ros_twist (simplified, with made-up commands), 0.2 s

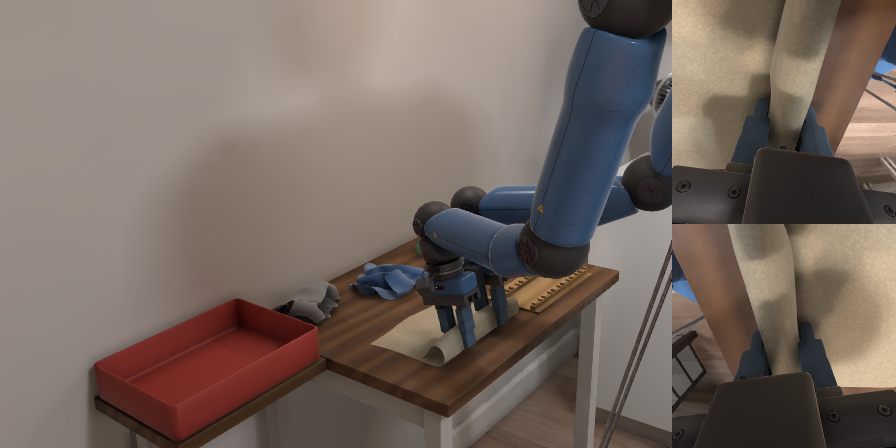R 429 -46 19, -24 0 -97, 97 4 -24, 28. L 425 67 21, -25 -1 -97, -97 -4 25, 28. Base. Camera -336 1121 702, 67 -66 -33, -71 -70 -5

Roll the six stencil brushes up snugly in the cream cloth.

right_twist: {linear: {x: -0.003, y: 0.005, z: 0.010}, angular: {x: 0.01, y: 0.43, z: -0.01}}
right_gripper: {position: 0.025}
left_twist: {linear: {x: -0.004, y: 0.003, z: 0.005}, angular: {x: 0.00, y: 0.44, z: -0.01}}
left_gripper: {position: 0.026}
cmd_vel: {linear: {x: 0.000, y: 0.000}, angular: {z: 0.00}}
